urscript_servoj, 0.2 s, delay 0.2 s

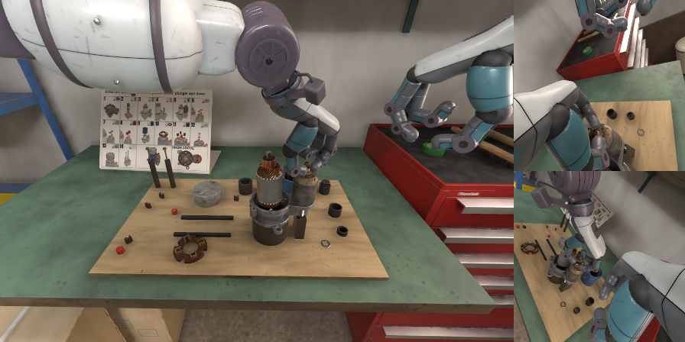R joints 4 110 58 127 106 -65 23, 570 -239 297, 0 0 -100, 84 54 0, 7, tips 24 39 134, 26 78 136, 9 54 93. L joints 152 31 -102 113 93 -54 32, 652 -90 196, 1 7 -100, -61 79 5, 4, tips 24 -40 133, 27 -76 135, 9 -54 92. Torso joints 324. Base. Camera 256 2 437, 86 2 -52, 2 -100 0
servoj([0.0741, 1.9221, 1.0162, 2.2126, 1.8528, -1.1368, 0.4100]) # right
rq_move(241) # right
set_thumb([0.024, 0.039, 0.134]) # right
set_index([0.026, 0.078, 0.136]) # right
set_middle([0.009, 0.054, 0.093]) # right
servoj([2.6461, 0.5327, -1.7836, 1.9663, 1.6220, -0.9492, 0.5620]) # left
rq_move(247) # left
set_thumb([0.024, -0.040, 0.133]) # left
set_index([0.027, -0.076, 0.135]) # left
set_middle([0.009, -0.054, 0.092]) # left
set_torso([0.324])
set_base([0.000, 0.000, 0.0000])

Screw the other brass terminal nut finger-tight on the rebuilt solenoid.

servoj([0.0733, 1.9235, 1.0159, 2.2117, 1.8526, -1.1358, 0.4101]) # right
servoj([2.5630, 0.5425, -1.7069, 1.8996, 1.7827, -0.9666, 0.1886]) # left
rq_move(255) # left
set_thumb([0.024, -0.048, 0.133]) # left
set_index([0.027, -0.073, 0.135]) # left
set_base([0.000, 0.000, 0.0001])
